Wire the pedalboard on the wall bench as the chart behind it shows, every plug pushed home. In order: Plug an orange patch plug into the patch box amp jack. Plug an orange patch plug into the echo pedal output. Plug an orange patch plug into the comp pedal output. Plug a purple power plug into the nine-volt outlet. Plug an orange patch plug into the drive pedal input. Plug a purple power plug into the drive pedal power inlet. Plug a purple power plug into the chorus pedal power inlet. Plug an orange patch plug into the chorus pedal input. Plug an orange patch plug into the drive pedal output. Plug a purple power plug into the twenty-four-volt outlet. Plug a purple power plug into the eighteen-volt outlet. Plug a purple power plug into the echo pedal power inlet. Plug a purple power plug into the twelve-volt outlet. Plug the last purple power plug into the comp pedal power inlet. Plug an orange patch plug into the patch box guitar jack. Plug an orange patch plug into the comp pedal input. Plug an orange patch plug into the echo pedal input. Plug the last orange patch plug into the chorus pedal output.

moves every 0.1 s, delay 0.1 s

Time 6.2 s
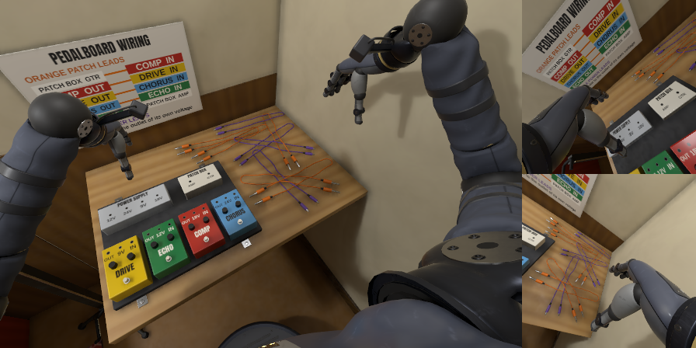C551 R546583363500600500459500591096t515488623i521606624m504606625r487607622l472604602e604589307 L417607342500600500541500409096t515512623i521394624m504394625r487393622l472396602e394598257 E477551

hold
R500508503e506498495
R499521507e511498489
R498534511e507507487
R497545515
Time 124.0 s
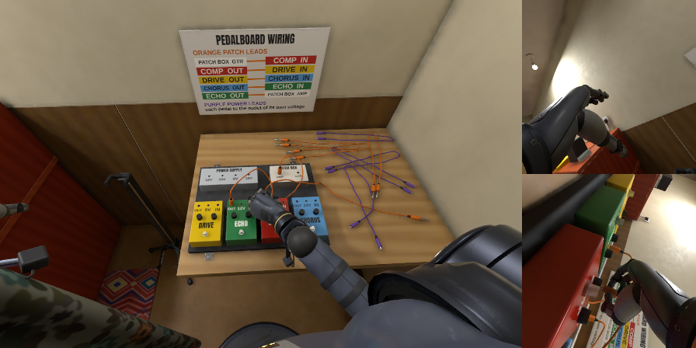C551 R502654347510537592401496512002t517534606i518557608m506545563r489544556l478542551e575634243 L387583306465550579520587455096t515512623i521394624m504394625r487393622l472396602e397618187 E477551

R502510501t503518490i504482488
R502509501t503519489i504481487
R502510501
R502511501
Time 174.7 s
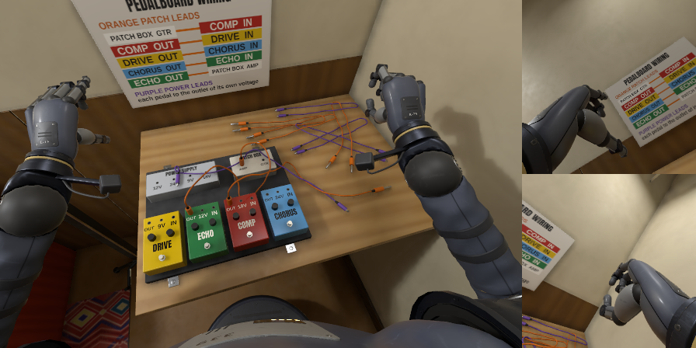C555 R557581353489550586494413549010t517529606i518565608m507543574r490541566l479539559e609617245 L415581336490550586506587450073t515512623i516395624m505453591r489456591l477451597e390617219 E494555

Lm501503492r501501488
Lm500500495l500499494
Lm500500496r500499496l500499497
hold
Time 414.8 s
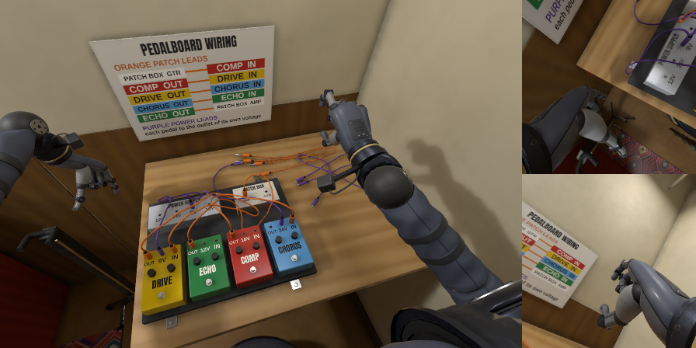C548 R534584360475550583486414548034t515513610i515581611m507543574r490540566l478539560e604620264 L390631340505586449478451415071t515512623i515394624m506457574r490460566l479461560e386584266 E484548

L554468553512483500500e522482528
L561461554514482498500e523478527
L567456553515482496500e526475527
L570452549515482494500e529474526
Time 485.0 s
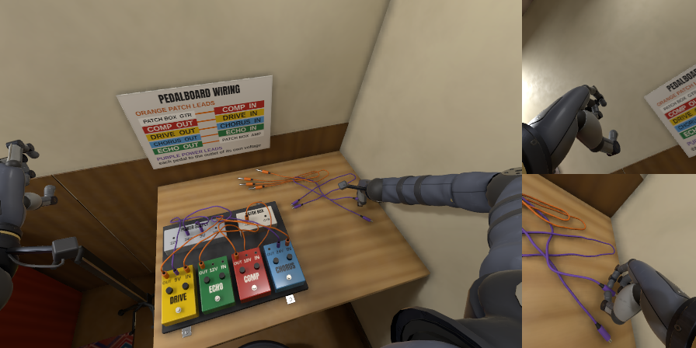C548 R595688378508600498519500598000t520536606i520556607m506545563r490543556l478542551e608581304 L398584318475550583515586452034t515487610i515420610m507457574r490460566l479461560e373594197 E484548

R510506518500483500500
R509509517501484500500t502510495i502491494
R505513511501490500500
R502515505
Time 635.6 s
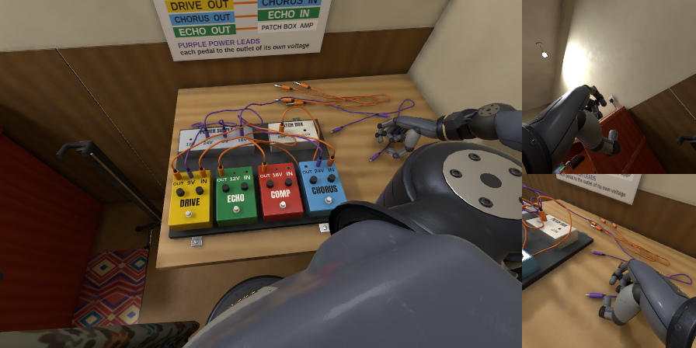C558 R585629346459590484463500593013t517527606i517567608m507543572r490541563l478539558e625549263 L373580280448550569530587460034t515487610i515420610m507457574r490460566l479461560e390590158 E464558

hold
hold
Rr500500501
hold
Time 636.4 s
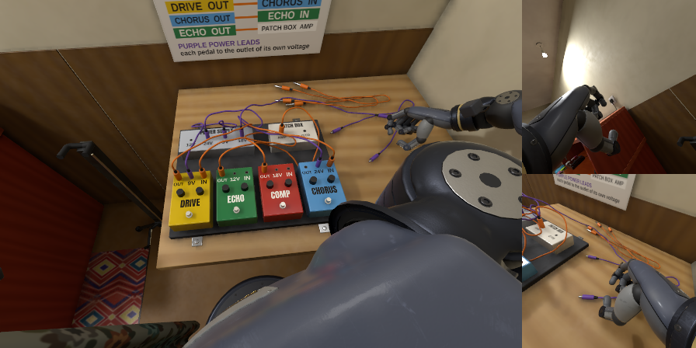C558 R588625348459590484463500593013t517527606i517567608m507544574r490541566l479539559e625550262 L373580280448550569530586460034t515487610i515420610m507457574r490460566l479461560e390590158 E464558

R500480500e500480500 L500480500e500480500
R500476500e500477500 L500476500e499477500
R500474499e500476499 L500474500e498475500
R500475499e500477499 L500475500e498476500
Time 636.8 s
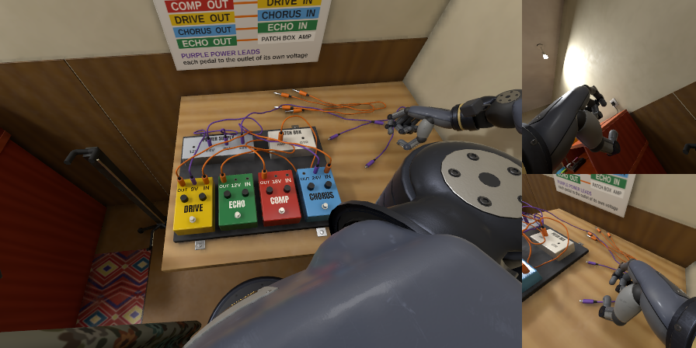C558 R588624348459590484463500593013t517527606i517567608m507544574r490541566l479539559e625549262 L373580280448550569530587460034t515487610i515420610m507457574r490460566l479461560e390590158 E464558

R500478500e500479500 L500478500e500479500
R500478500e500479501 L500478500e500479500
R500478500e500478501 L500478500e500478500
R500478500e500478501 L500478500e500478500
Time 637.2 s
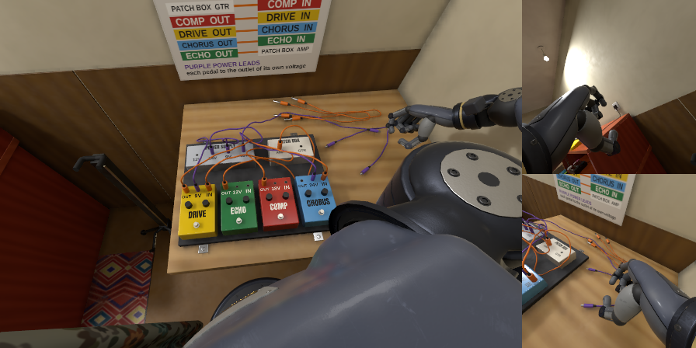C558 R588623348459590484463500593013t517527606i517567608m507544574r490541566l479539559e625547262 L373578280448550569530587460034t515487610i515420610m507457574r490460566l479461560e389588158 E464558

R500478500e500478501 L500479500e500478500
R500478500e500478501 L500478500e500478500
R500478500e500478500 L500478500e500478500
R500480500e500480501 L500479500e501479499
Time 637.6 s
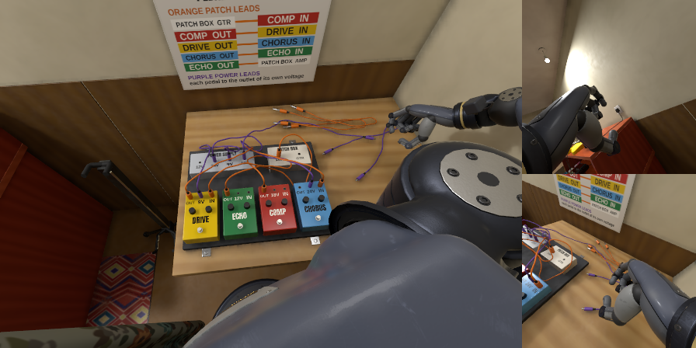C558 R588623348459590484463500593013t517527606i517567608m507544574r490541566l479539559e625548262 L373579280448550569530586460034t515487610i515420610m507457574r490460566l479461560e389589158 E464558

R500479500e500479501 L500479499e501479499
R500478500e500479500 L500479499e500479500
R500480500e500480500 L500480500e500480500
R500480500e500480500 L500480500e500480500
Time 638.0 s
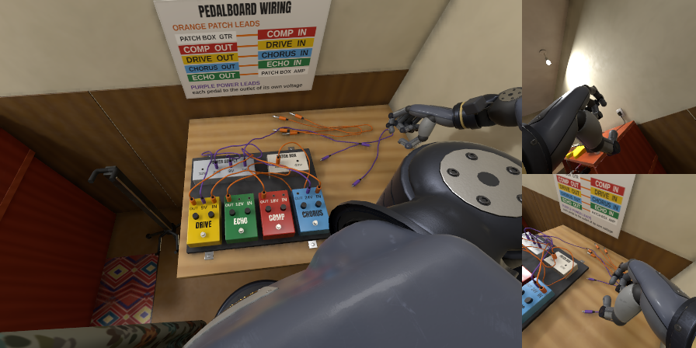C558 R588623348459590484463500593013t517527606i517567608m507544574r490541566l479539559e624547262 L373578280448550569530586460034t515487610i515420610m507457574r490460566l479461560e389588158 E464558

R499480500e500480500 L500480500e500480500
R500480500e500480500 L500480500e500480500
R500479500e500480500 L500479500e500480500
R500479500e500480500 L500479500e500479500
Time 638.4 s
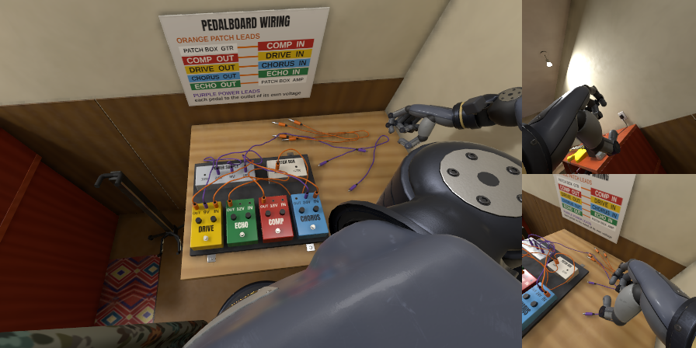C558 R588623348459590484463500593013t517527606i517567608m507544574r490541566l479539559e625547262 L373579280448550569530586460034t515487610i515420610m507457574r490460566l479461560e390588158 E464558

R500479500e500479500 L500479500e500479500
R500480499e500479501 L500480500e500480500
R500481500e500480500 L500480500e500481500
R500482500e500482501 L500482500e501482500
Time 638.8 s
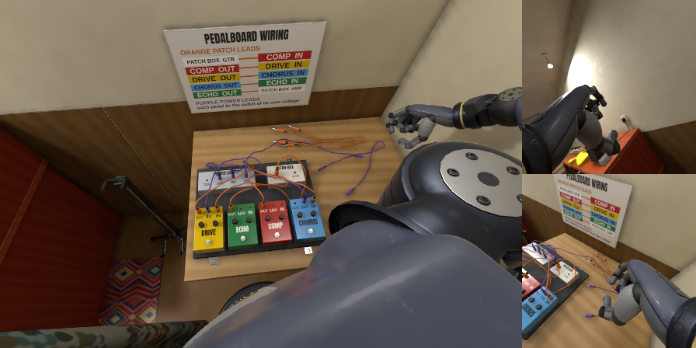C558 R588623348459590484463500593013t517527606i517567608m507544574r490541566l479539559e625548262 L373579280448550569530586460034t515487610i515420610m507457574r490460566l479461560e389589158 E464558

R500485500e500484501 L500486500e503484499
R500490500e500488501 L500491500e503488499
R500495500 L500495500
hold
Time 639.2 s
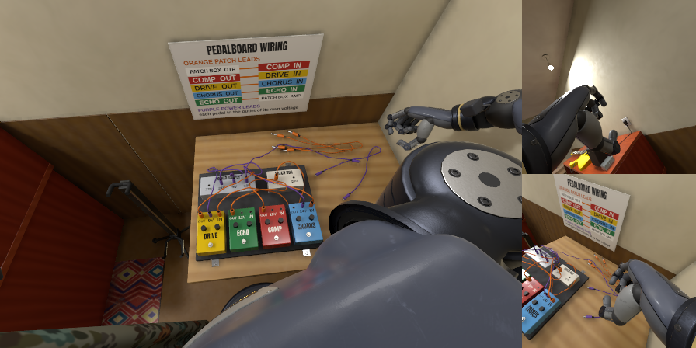C558 R588625348459590484463500593013t517527606i517567608m507544574r490541566l479539559e625550263 L373581280448550569530586460034t515487610i515420610m507457574r490460566l479461560e390590158 E464558

hold
hold
hold
R494509506500499500500t500501500i500499500
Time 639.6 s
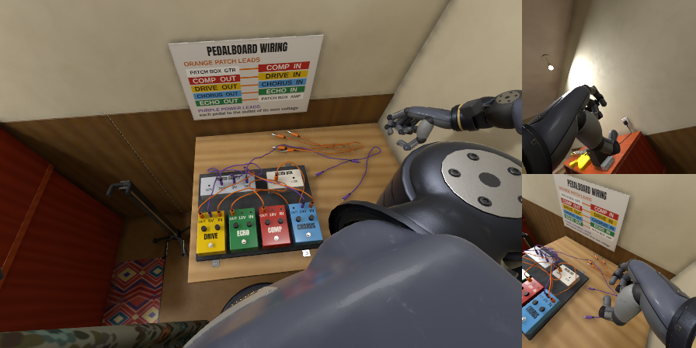C558 R588625348459590484463500593013t517527606i517567608m507544574r490541566l479539559e625549262 L373580280448550569530586460034t515487610i515420610m507457574r490460566l479461560e390590158 E464558

R487518513500498500500t500503499i500497499r500500499l500501499
R480526520500497500500t500501500i500499500r500499500l500501500
R477532525500496499500t500503499i500497499e497517537
R475534526500496499500t500500501i500500501r500500501l500500501e495519541
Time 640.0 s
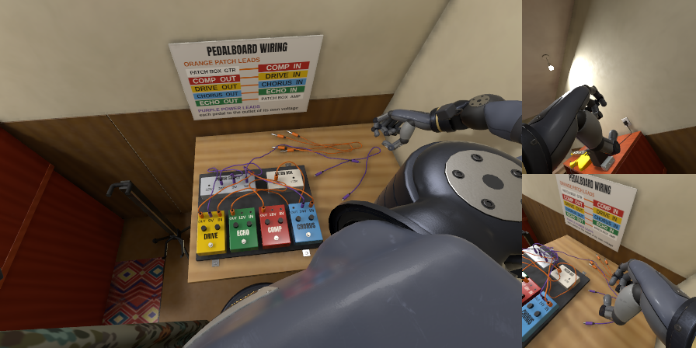C558 R580636355460590482459500591010t517529606i517565608m507544574r490540566l479539559e624555275 L373580280448550569530586460034t515487610i515420610m507457574r490460566l479461560e390590158 E464558

R475534525500497500500e492519542
R476535523500497500500i500501500e489519542
R479534521500497499500t500499500e487518540
R486526515501498499500
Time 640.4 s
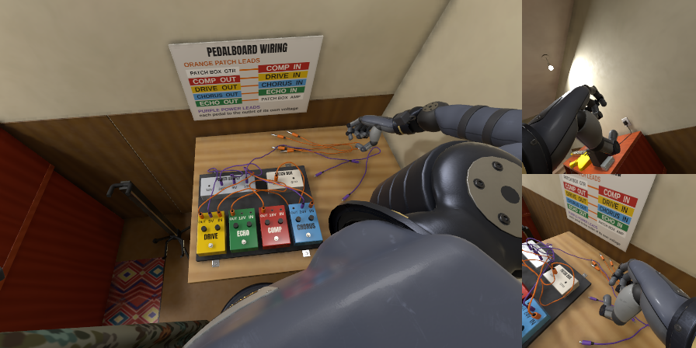C558 R570652365461590479454501589011t517529607i518565608m507544574r490540566l479539560e619564294 L373581280448550569530586460034t515487610i515420610m507457574r490460566l479461560e390590158 E464558

R492518509501499500500e491500524
R495514505501499500500e489485530
R495515503500499499500e485480536
R495516504e483486534
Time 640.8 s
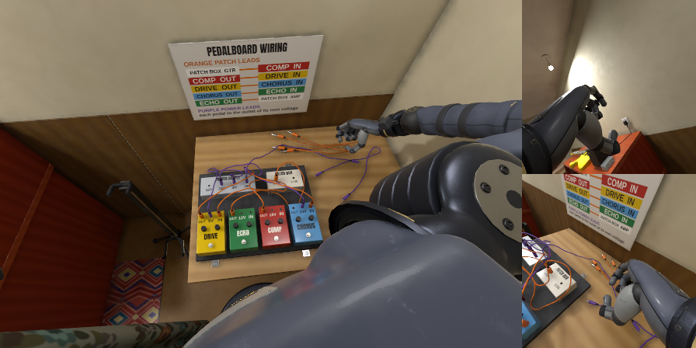C558 R567658368461590479453500588011t517529607i518565608m507544574r490540566l479539560e616562302 L373580280448550569530587460034t515487610i515420610m507457574r490460566l479461560e390590158 E464558

R494518505e480493533
R495523505500499500500e475499536
R496528505e471506536
R497532504e471515530
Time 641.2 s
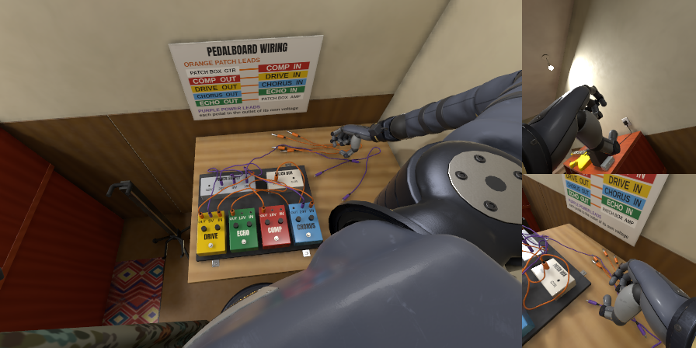C558 R565669370462590478451501587011t517529607i518565608m507544574r490540566l479539560e603559322 L373580280448550569530586460034t515487610i515420610m507457574r490460566l479461560e390590158 E464558

R498537503e469524527
R499542501500500500500e471533519
R499537500e479535510
R500529498e487528502
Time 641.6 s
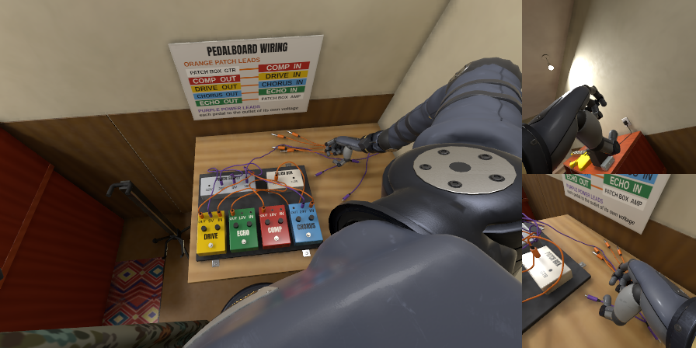C558 R564685371462590478451501587011t517529607i518565608m507544574r490540566l479539560e591572330 L373580280448550569530586460034t515487610i515420610m507457574r490460566l479461560e390590157 E464558

R500515499
hold
hold
hold
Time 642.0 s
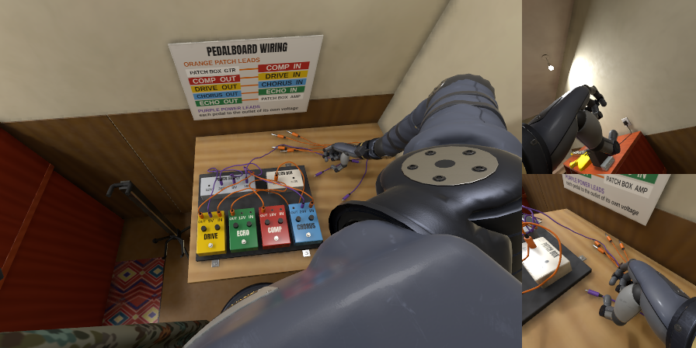C558 R564689371462590478451501587011t517529607i518565608m507544574r490540566l479539560e589576330 L373580280448550569530587460034t515487610i515420610m507457574r490460566l479461560e390590158 E464558

hold
hold
R491514497
R482526494e491525497
R482527494501499501500e491527494
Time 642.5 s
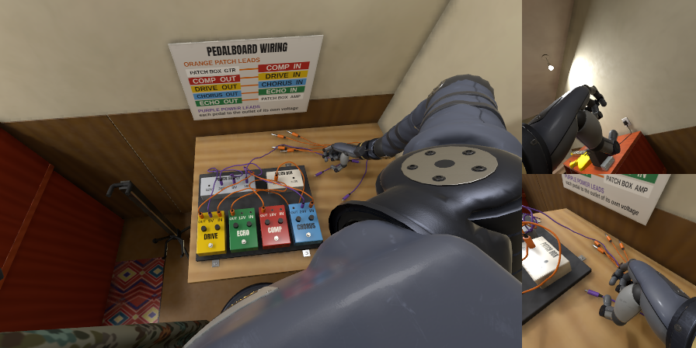C558 R563691371462590478451500587011t517529607i518565608m507544574r490540566l479539560e588578330 L373580280448550569530587460034t515487610i515420610m507457574r490460566l479461560e390590158 E464558

R491522496501500500500e492522495
R495515497
R497510498
R498506499
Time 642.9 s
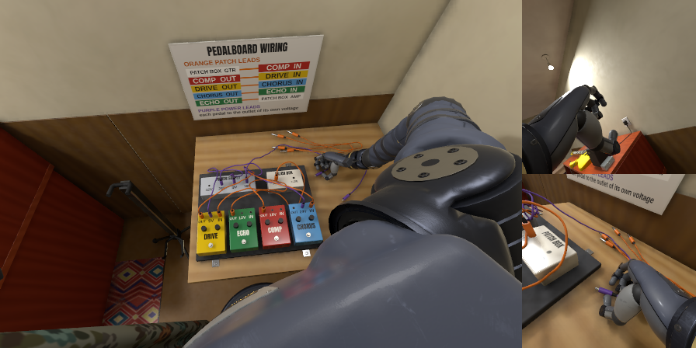C558 R558701368462590479451500587011t517529607i518565608m507544574r490540566l479539560e585588328 L373580280448550569530586460034t515487610i515420610m507457574r490460566l479461560e390590158 E464558

R499503500
R500502499
hold
R500502500
hold
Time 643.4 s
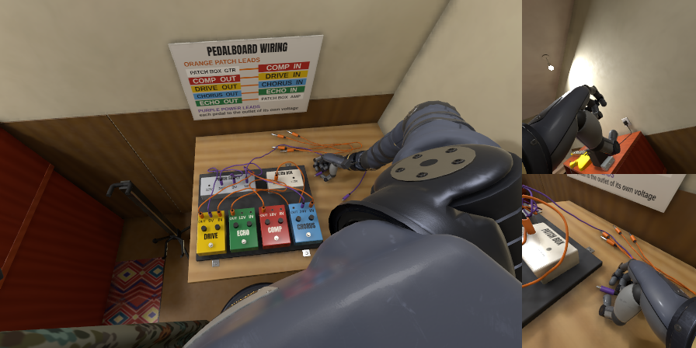C558 R557703369462590479451500587011t518529606i518565607m507544574r490540566l479539560e584589328 L373580280448550569530587460034t515487610i515420610m507457574r490460566l479461560e390590158 E464558

Rt499504500i500496500
Rt499505500
Ri500495500
Ri500496500
Ri500496501
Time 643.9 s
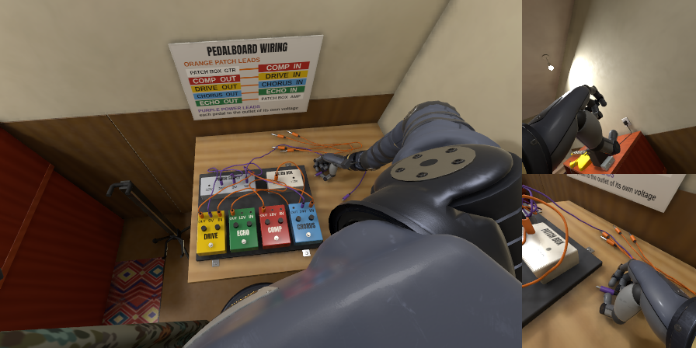C558 R557703369462590479451500587005t518533606i518561607m507544574r490540566l479539560e584589328 L373580280448550569530587460034t515487610i515420610m507457574r490460566l479461560e390590158 E464558

Rt499501501i500496501
Rt500502501i501495501
R500502499t500503500i501495500
Rt500500499i500499499
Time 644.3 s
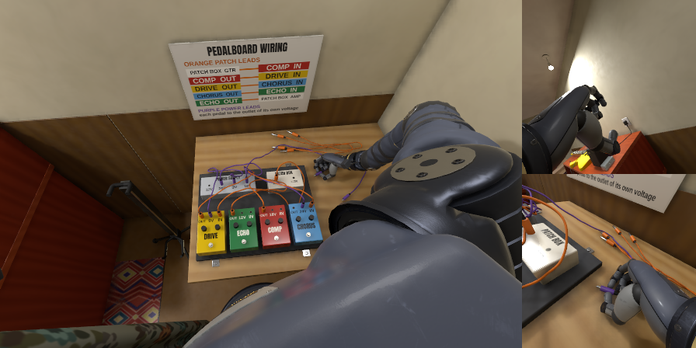C558 R557702369462590479451499587002t518534606i518557608m507544574r490540566l479539560e584589328 L373580280448550569530587460034t515487610i515420610m507457574r490460566l479461560e390590158 E464558

Rt500502498i500498498m500500499r500500498l500500498
Rt500504498i500497497m500500497r500500497l501500497
hold
Rt500504499i501496499m500500497r500500497l501501497
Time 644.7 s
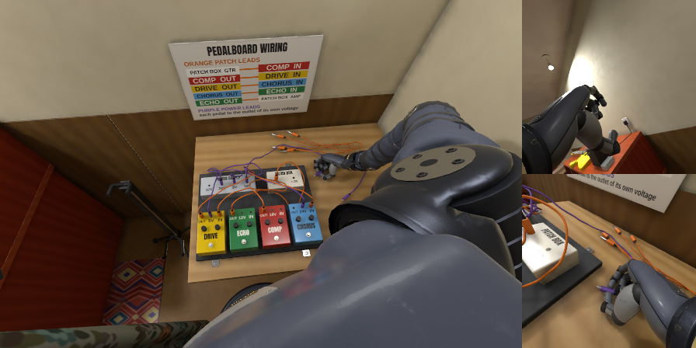C558 R557703369462590479451499587001t518535605i519556607m507544573r490540565l479539558e584589328 L373580280448550569530586460034t515487610i515420610m507457574r490460566l479461560e390590158 E464558

Rm500500497r500500497
hold
R500501499t500506497i501494497m500500497r500500497l500500498
R500498498t501512494i502489493m500500497l500500498
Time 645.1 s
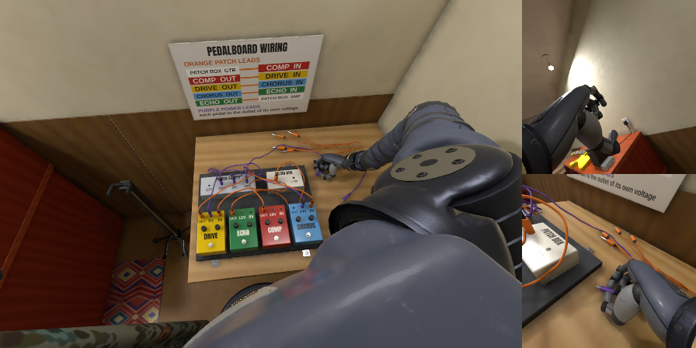C558 R557703369462590479451499587000t518535606i519556608m507544569r490540561l479540555e584589328 L373580280448550569530587460034t515487610i515420610m507457574r490460566l479461560e390590158 E464558

R500493498499499500500t502519489i503483488m500500497r500501497l500500498
R501484500t502515492i503486491m500500497l500501498
R503476502t501511495i502490494m500500497r500501497l500501498
R504470502t501508496i502491495
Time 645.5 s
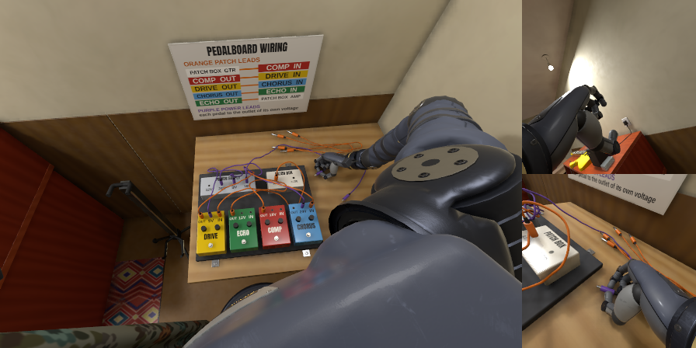C558 R557699368462590478450500587000t518536606i519556608m507544565r490541558l479540553e586585328 L373580280448550569530586460034t515487610i515420610m507457574r490460566l479461560e390590158 E464558

R504470502m500501498r499501498l500501499
R503481501t501509495
Rr499502499
Rt501508496
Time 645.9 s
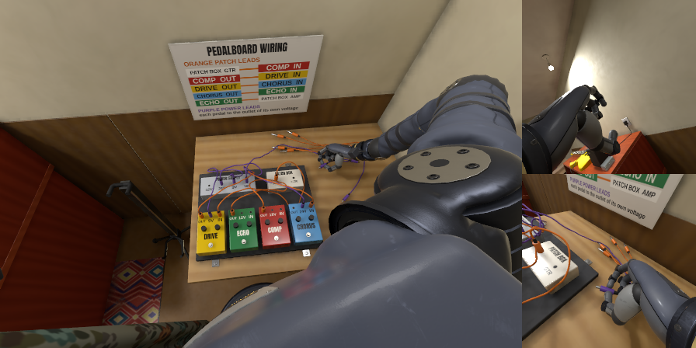C558 R559688369462590478451500587000t518536606i520556608m507545562r490542556l478542551e593575328 L373580280448550569530587460034t515487610i515420610m507457574r490460566l479461560e390590158 E464558

hold
R502499500
R512494499502498498500
R525489498504495495500
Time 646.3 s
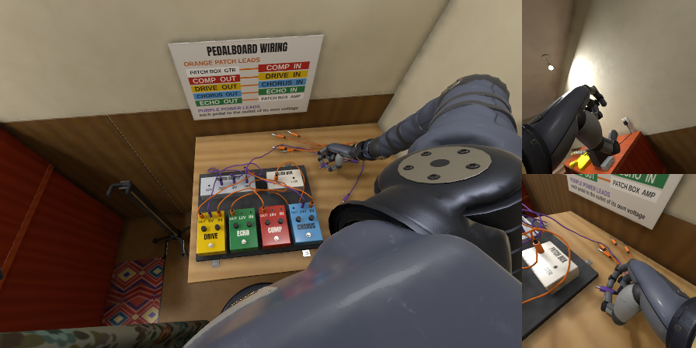C558 R560688369462590478450500587000t518536606i520556608m507545562r490543556l478542551e594574327 L373580280448550569530586460034t515487610i515420610m507457574r490460566l479461560e390590157 E464558

R537483496505493493500
R545479495506491492500
R548478494507490491500
R547477493507490491500
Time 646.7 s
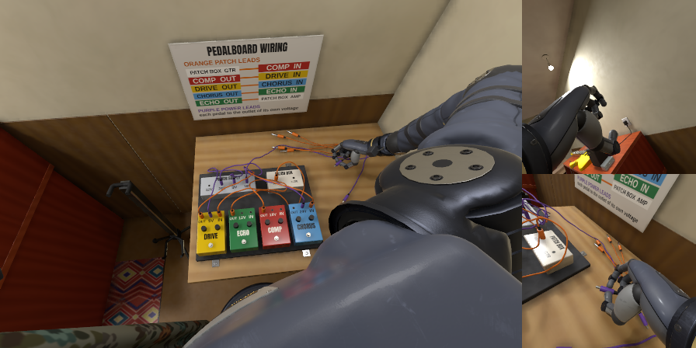C558 R577680367475595483440499580000t518536606i520556608m507545562r489543556l478542551e602565322 L373580280448550569530587460034t515487610i515420610m507457574r490460566l479461560e390590158 E464558

R546475492507491491500
R545474491508491491500
R543472489509490492500
R539470486509489492500
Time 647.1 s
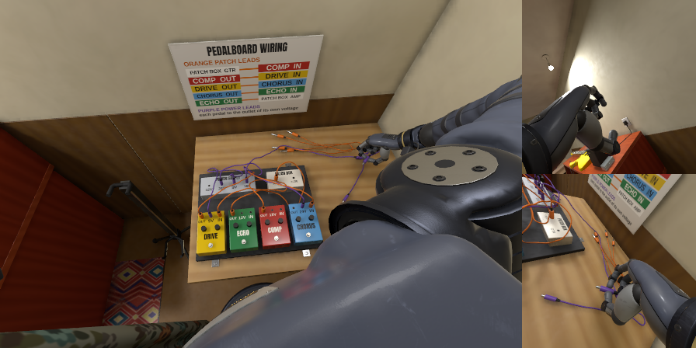C558 R598669364490599492429499571000t518536606i520556608m507545562r490543556l478542551e610554313 L373580280448550569530587460034t515487610i515420610m507457574r490460566l479461560e390590158 E464558

R525467484510489491500
R508465482511489491500
R486464482511488492500
R468467482511488493500
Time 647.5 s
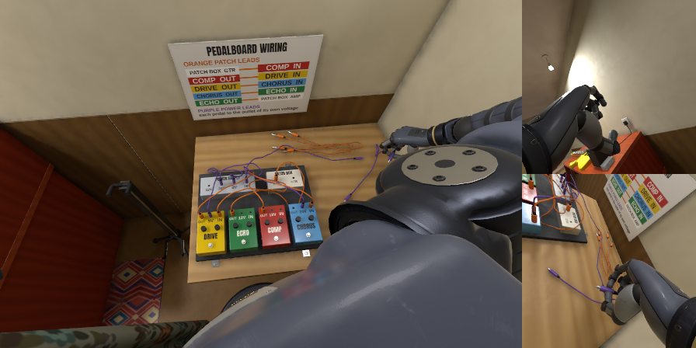C558 R607657359502600506419498559000t518536606i520556608m507545562r489543556l478542551e616544302 L373580280448550569530587460034t515487610i515420610m507457574r490460566l479461560e390590158 E464558

R457474483511489494500
R455481485510491495500t502509496
R471490491506494498500
R491497497
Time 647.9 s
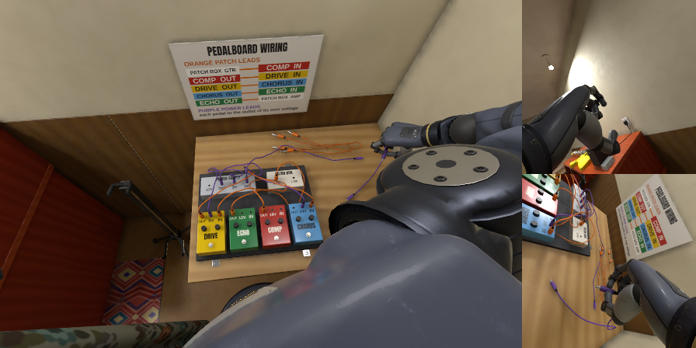C558 R591645352510597523411498545000t518536606i520556608m507545562r489543556l478542551e620534288 L373580280448550569530587460034t515487610i515420610m507457574r490460566l479461560e390590158 E464558

hold
hold
R500501500
hold
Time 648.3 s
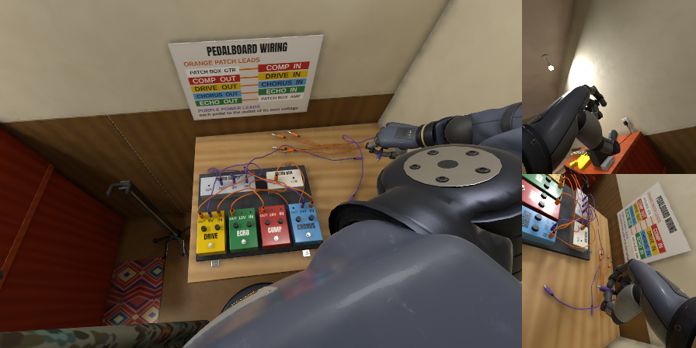C558 R588644351509596525410497543000t519536606i520556608m507545562r489543556l478542551e619534287 L373580280448550569530587460034t515487610i515420610m507457574r490460566l479461560e390590158 E464558

R499500499
hold
hold
hold
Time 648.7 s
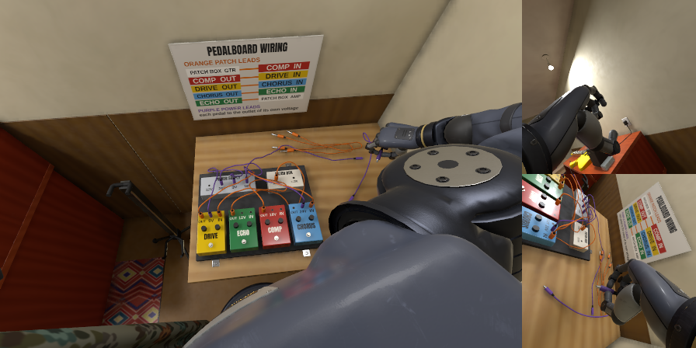C558 R588644351509596525410497543000t519536606i520556608m507545562r489543556l478542551e620534287 L373580280448550569530587460034t515487610i515420610m507457574r490460566l479461560e390590158 E464558

hold
hold
hold
hold
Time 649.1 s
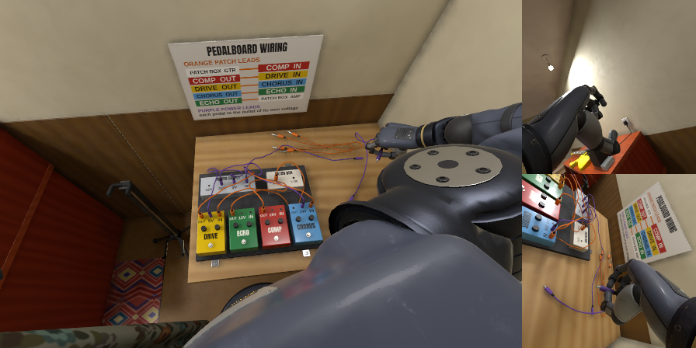C558 R588644351509596525410497543000t519536606i520556608m507545562r489543556l478542551e620534287 L373580280448550569530586460034t515487610i515420610m507457574r490460566l479461560e390590158 E464558

hold
hold
hold
hold
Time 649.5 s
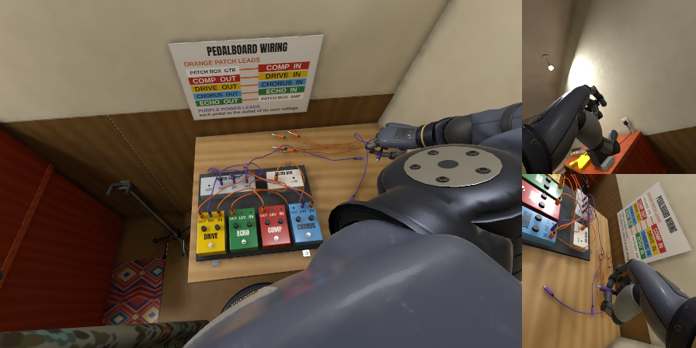C558 R588644351509596525410497543000t519536606i520556608m507545562r489543556l478542551e620534287 L373580280448550569530586460034t515487610i515420610m507457574r490460566l479461560e390590158 E464558

hold
hold
hold
hold
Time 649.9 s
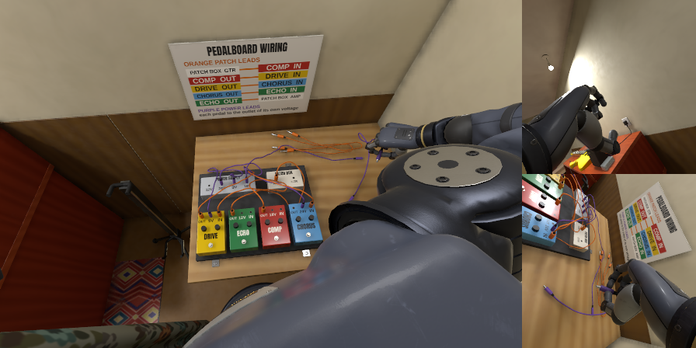C558 R588644351509596525410497543000t519536606i520556608m507545562r489543556l478542551e620534287 L373580280448550569530586460034t515487610i515420610m507457574r490460566l479461560e390590158 E464558

hold
hold
hold
hold
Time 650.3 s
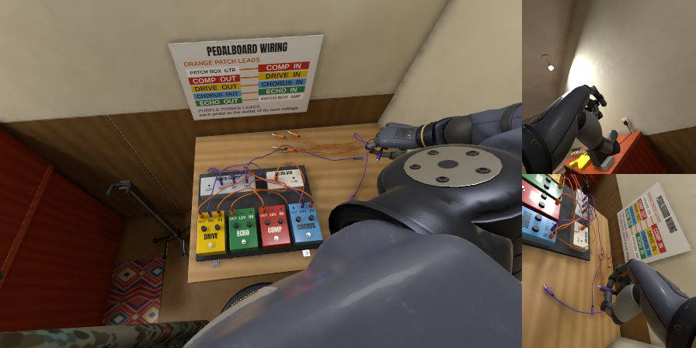C558 R588644351509596525410497543000t519536606i520556608m507545562r489543556l478542551e620534287 L373580280448550569530586460034t515487610i515420610m507457574r490460566l479461560e390590158 E464558

hold
Rt503509496
hold
hold
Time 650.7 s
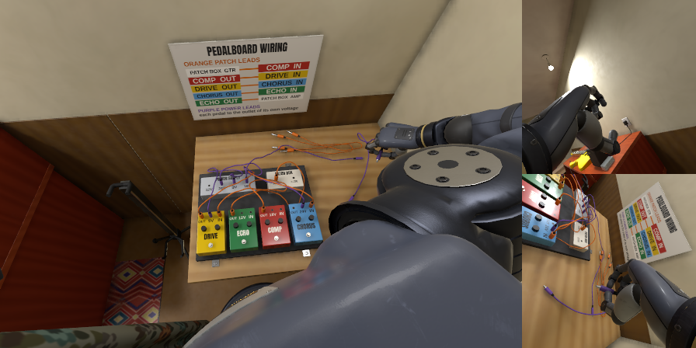C558 R588644351509596525410497543000t519536606i520556608m507545562r489543556l478542551e620534287 L373580280448550569530586460034t515487610i515420610m507457574r490460566l479461560e390590158 E464558

hold
hold
hold
hold
